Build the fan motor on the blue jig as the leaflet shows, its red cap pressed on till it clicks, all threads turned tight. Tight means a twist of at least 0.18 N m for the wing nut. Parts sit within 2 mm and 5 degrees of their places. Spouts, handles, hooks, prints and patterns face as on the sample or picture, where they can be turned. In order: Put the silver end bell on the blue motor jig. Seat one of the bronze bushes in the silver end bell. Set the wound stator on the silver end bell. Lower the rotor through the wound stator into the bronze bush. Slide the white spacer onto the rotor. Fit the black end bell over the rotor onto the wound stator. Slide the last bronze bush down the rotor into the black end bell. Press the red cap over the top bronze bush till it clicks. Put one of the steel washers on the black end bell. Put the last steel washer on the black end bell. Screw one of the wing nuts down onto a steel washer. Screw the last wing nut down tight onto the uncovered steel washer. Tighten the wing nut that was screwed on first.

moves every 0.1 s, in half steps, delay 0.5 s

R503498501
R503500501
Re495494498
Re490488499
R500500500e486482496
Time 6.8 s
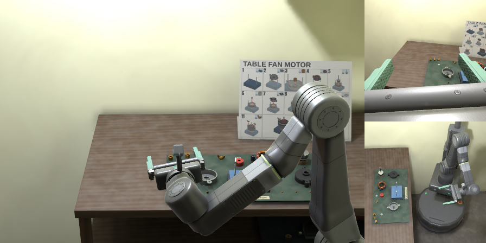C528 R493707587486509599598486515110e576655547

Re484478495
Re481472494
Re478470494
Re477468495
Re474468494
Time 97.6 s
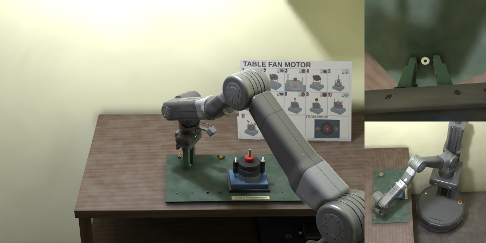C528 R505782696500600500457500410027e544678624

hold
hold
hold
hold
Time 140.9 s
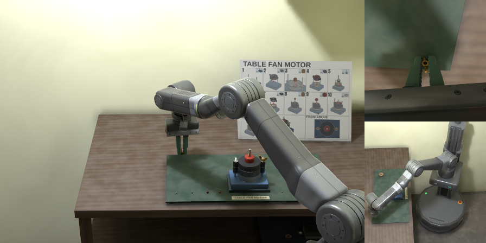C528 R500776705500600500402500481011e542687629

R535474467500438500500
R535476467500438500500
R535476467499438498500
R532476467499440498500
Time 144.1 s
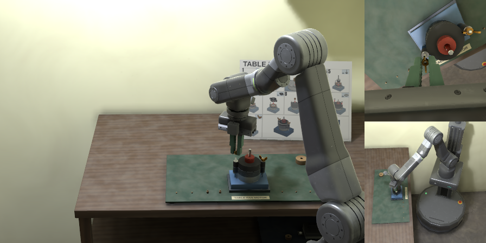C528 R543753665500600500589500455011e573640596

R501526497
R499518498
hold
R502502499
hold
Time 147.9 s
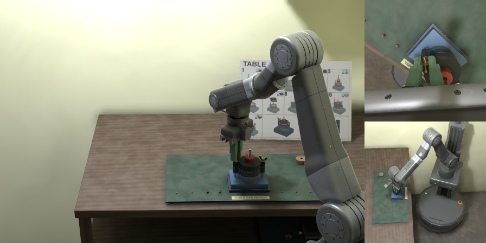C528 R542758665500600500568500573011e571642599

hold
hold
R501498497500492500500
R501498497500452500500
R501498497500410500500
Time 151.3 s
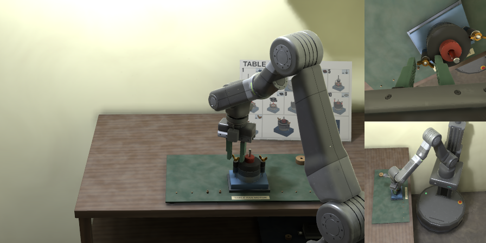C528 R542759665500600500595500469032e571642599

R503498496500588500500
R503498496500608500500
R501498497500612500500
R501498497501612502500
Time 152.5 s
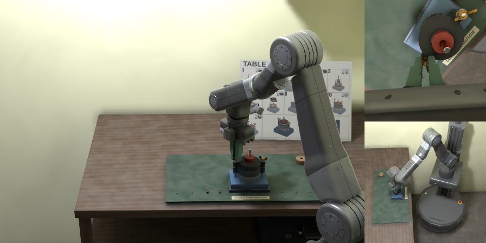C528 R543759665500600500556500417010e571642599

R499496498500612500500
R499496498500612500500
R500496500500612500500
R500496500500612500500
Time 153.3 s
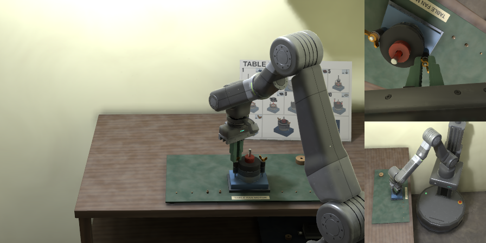C528 R542759665500600500412500453010e571642599

R502496499500612500500
R502496499502612499500
R502496499502612499500
R502496499500612500500
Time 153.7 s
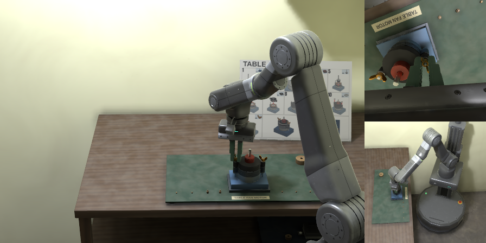C528 R542759665500600500406500534010e571642599

R504496498500612500500
R504496498500612500500
R504496498500604500500
R503496496500566500500
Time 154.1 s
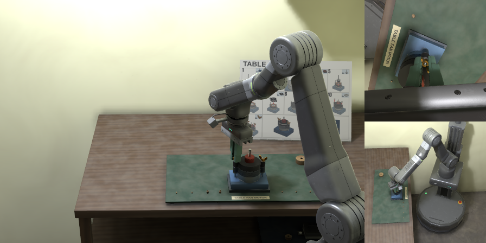C528 R542759665500600500462500592010e571642599

hold
hold
hold
R503496496500500500521
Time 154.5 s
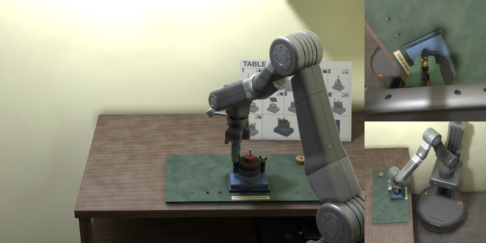C528 R542759665500600500543500590010e571642599

hold
hold
hold
hold
hold
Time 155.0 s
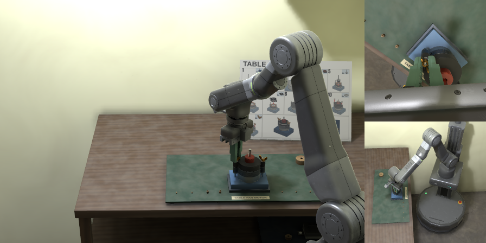C528 R542759665500600500567500574010e571642599

R501498497500474500500
R501498497502430499500
R501498497502400499500
R501498497500390500500
R501498497500388500500
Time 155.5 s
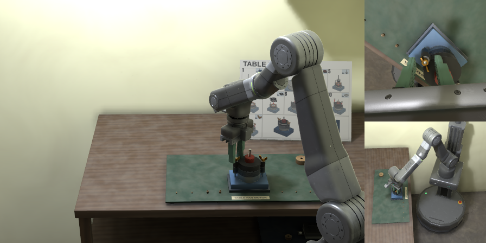C528 R543759665500600500568500574031e571642599

R501500497500388500500
R501500497500388500500
R502498499500388500500
R502498499500388500500
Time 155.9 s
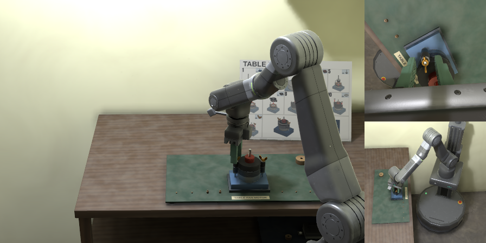C528 R542759665500600501530499596031e571642598

R501498497500388500500
R501498497500388500500
R501498497500388500500
R501498497502388499500
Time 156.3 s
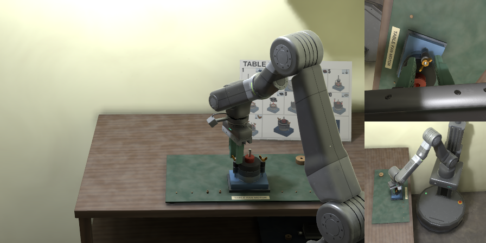C528 R542759665500600500449500586031e571642599

R501498497502390499500
R501498497500390500500
R501498497499388498500
R501498497500388500500
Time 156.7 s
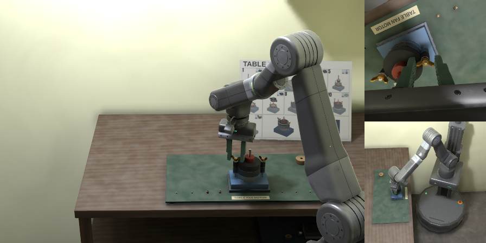C528 R542759665500600500402500519031e571642599

R501498497500388500500
R501498497500388500500
R501498497502388499500
R501498497502388499500
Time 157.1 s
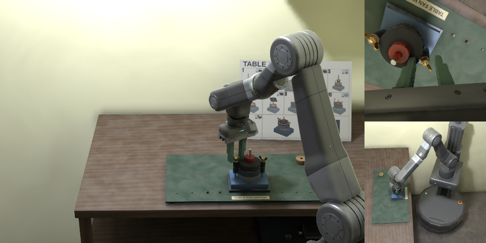C528 R542759665500600500420500441031e571642599

R501498497500388500500
R501500497500388500500
R502500499500388500500
R501498497500388500500
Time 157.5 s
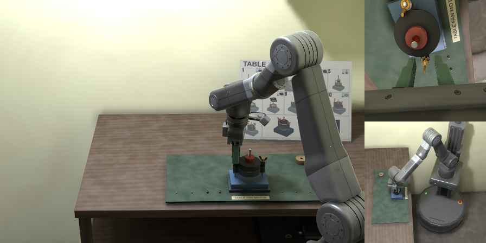C528 R542759665500600500490500400031e571642599

R501498497500390500500
R501498497500390500500
R501498497500388500500
R501498497500412500469
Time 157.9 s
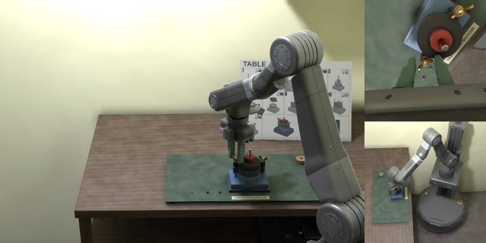C528 R542759665500600500568500426031e571642599

R501496497500458500500
R501496497500514500500
R501498497501568502500
R501498497503602501500
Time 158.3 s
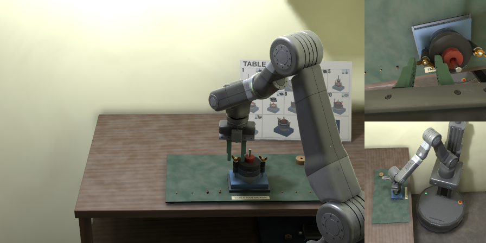C528 R542759665500600500600500500031e571642599

R501498497500612500500
R501498497500612500500
R501498497500612500500
R501498497500612500500
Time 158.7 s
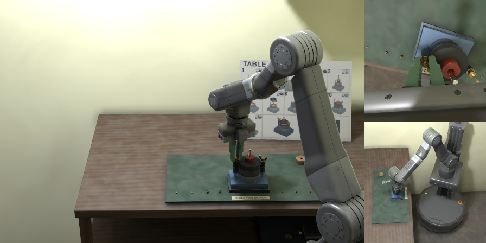C528 R542759665500600500594500533011e571642599

R501498497500612500500
R501498497500612500500
R501498497500612500500
R501498497500612500500
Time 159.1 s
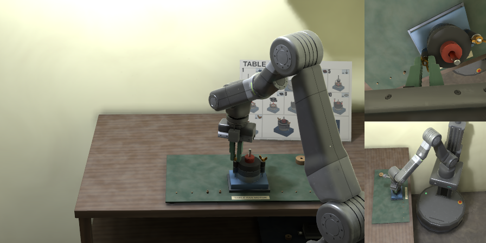C528 R542759665500600500590500456010e571642599

R501498497500612500500
R501498497500612500500
R501498497502612499500
R501498497502612499500
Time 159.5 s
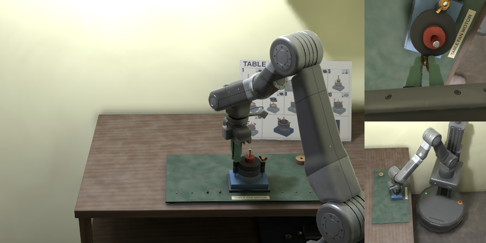C528 R542759665500600500528500404010e571642599

R501498497500612500500
R501498497500612500500
R501498497500612500500
R501498497500612500500
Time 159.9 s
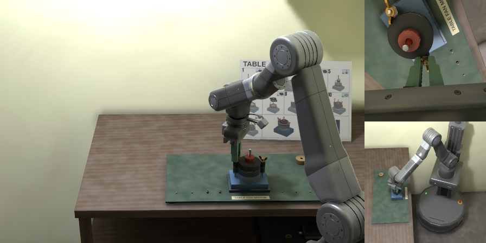C528 R542759665500600500447500415010e571642599

R501498497502612499500
R501496497502612499500
R501496497501612502500
R501496497501612502500
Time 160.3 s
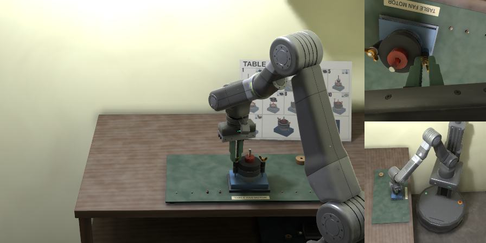C528 R542759665500600500402500482010e571642599

R501496497502610499500
R501496497502612499500
R501496497503612501500
R501496497501612502500
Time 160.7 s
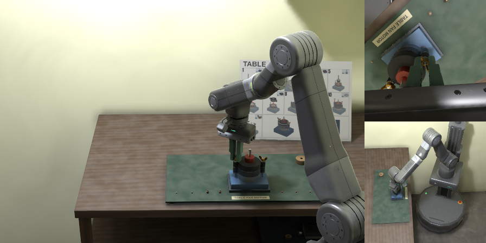C528 R542759665500600500421500561010e571642599

R501496497500612500500
R501496497500586500500
R501496497500542500500
hold
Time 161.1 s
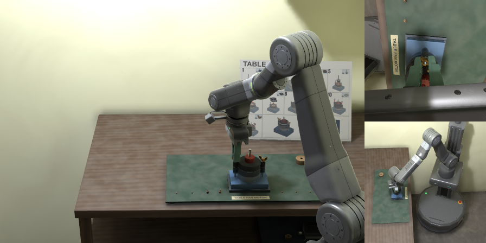C528 R542759665500600500492500600010e571642599

hold
hold
hold
hold
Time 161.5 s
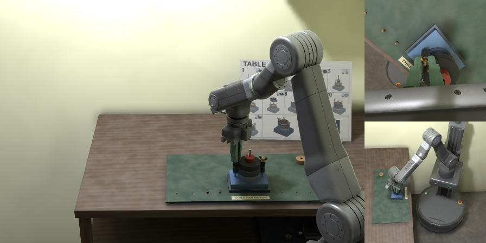C528 R542759665500600500563500577010e571642599

R501494497
hold
hold
R501494497502500499521
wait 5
R503500496500476500500
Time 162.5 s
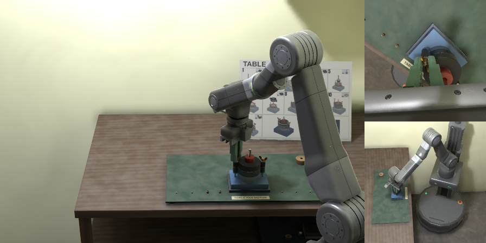C528 R542759665500600500567500574010e571642599

R503498496500432500500
R501498497500400500500
R501498497500390500500
R501498497500388500500
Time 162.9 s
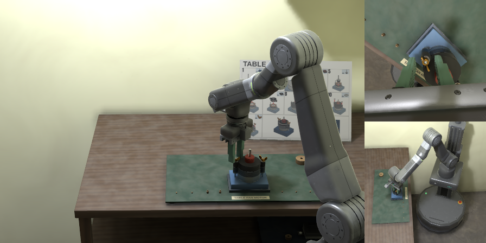C528 R542758665501600500567499574031e571642598

R502498499500388500500
R502498499500388500500
R501500497500388500500
R501498497499388498500
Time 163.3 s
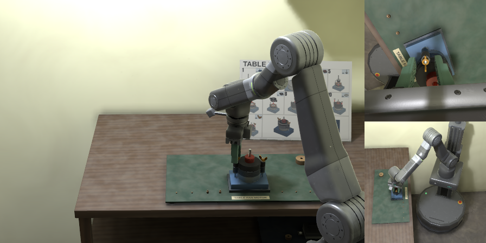C528 R542758665500600501520499598031e571642598

R501498497499388498500
R501498497500388500500
R501498497500388500500
R501498497500388500500
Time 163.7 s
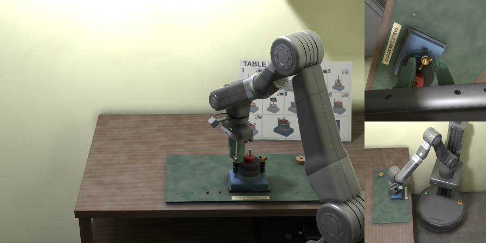C528 R543758665500600501440499580031e571642598

R501498497500388500500
R501498497500388500500
R501498497500390500500
R501500497500390500500
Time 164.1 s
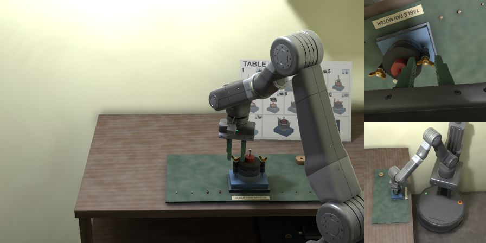C528 R543758665500600500400500509031e571642598

R501500497500388500500
R501498497502388499500
R501498497502388499500
R501498497500388500500
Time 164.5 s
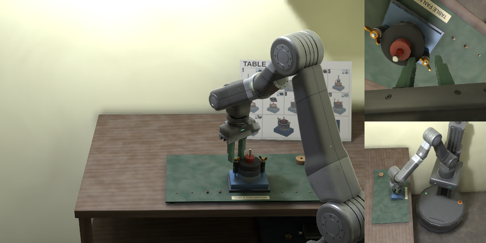C528 R542758665500600500427500432031e571642598

R502498499499388498500
R502498499500388500500
R501498497500388500500
R501498497500388500500
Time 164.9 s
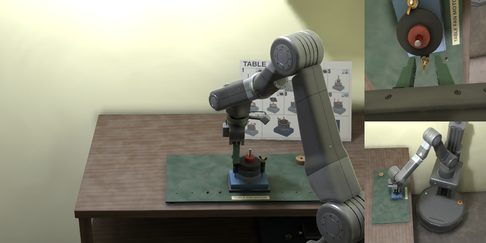C528 R542758665500600500490500400031e571642598

R501498497500388500500
R501498497500388500500
R501498497500388500500
R501498497500414500469
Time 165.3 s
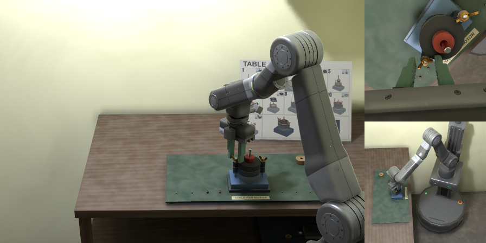C528 R543758665500600500575500434031e571642598

R501498497501458502500
R501498497501514502500
R501498497500570500500
R501500497500602500500
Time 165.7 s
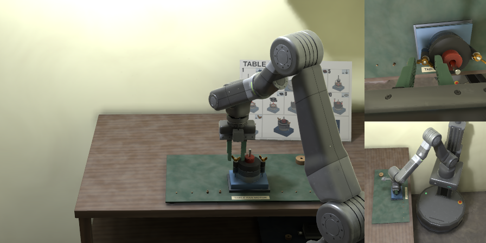C528 R543758665500600500599500511031e571642598

R501500497500610500500
R501500497500612500500
R502500499500612500500
R502500499500612500500
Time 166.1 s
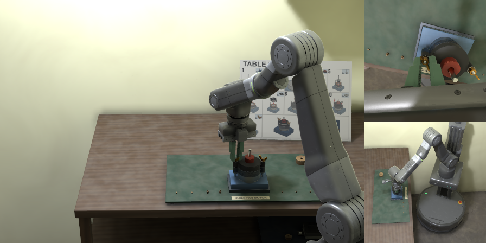C528 R542758665500600500597500526011e571642598

R502498499500612500500
R503498496500612500500
R503498496500612500500
R503498496500612500500
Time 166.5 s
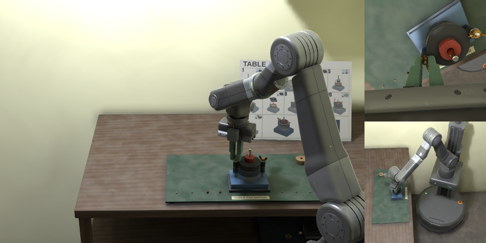C528 R542758665500600500590500456010e571642598

R503498496500612500500
R503498496500612500500
R503498496500612500500
R503498496500612500500
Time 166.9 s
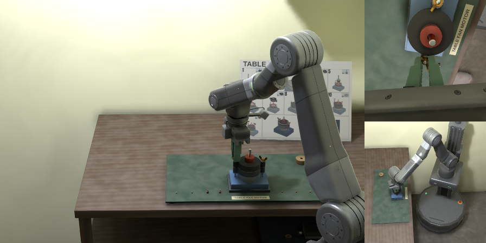C528 R542758665500600500518500402010e571642598

R503498496500612500500
R503498496500612500500
R503498496500612500500
R503498496501612502500
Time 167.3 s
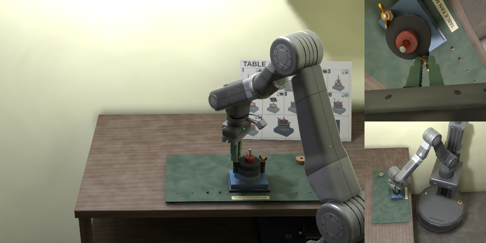C528 R542758665500600500447500415010e571642598

R503498496500612500500
R501498497500612500500
R501498497500612500500
R501498497500612500500
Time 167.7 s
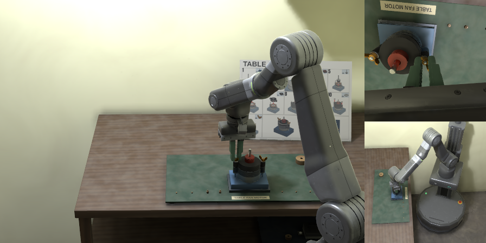C528 R542758665500600500400500493010e571642598

R501498497500612500500
R501498497501612502500
R501498497501612502500
R501498497500612500500
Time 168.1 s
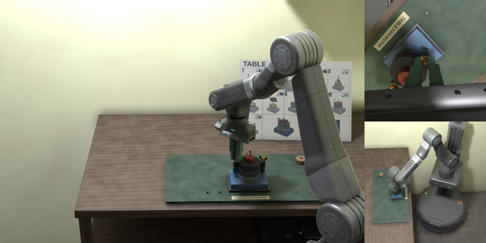C528 R542758665500600500428500569010e571642598

R501498497500612500500
R501498497500586500500
R501498497500542500500
hold
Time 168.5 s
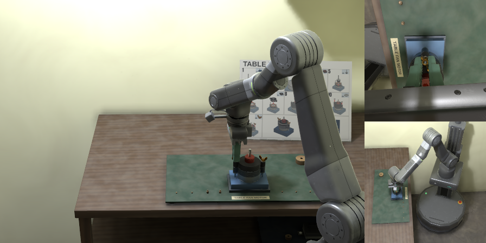C528 R543758665500600500493500600010e571642598

hold
hold
hold
hold
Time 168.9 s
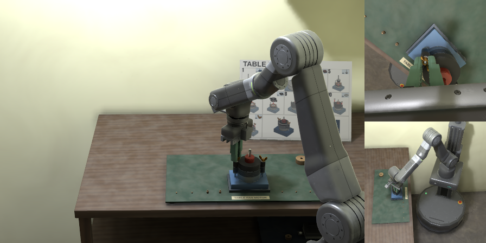C528 R542758665500600500566500575010e571642599

R501500497
hold
hold
R501500497500500500521
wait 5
R501498497500478500500
R501498497500436500500
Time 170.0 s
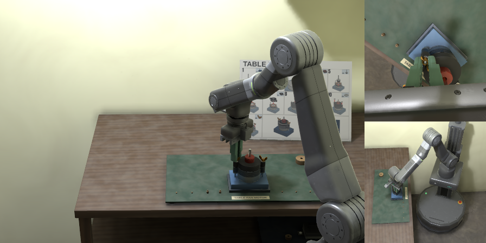C528 R542758665500600500567500574012e571642598

R502498499500406500500
R502498499500398500500
R501498497500396500500
R501498497501396502500
